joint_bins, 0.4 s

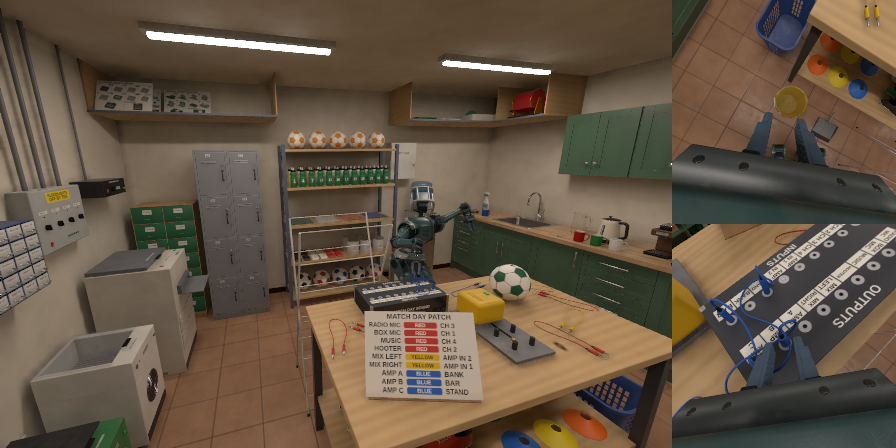R joints 82 69 -59 53 -133 69 -144, 528 -748 153, 40 -58 -70, -81 -58 2, 27. L joints 132 56 -96 121 -77 90 -120, 407 203 239, 43 -4 -90, -9 -100 0, 32. Torso joints 312. Base. Camera 1494 -2140 862, -76 60 -23, 62 78 -1

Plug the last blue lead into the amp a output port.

152 129 137 147 129 168 136 69 128 128 128 128 128 128 128 73 128 128 128 128
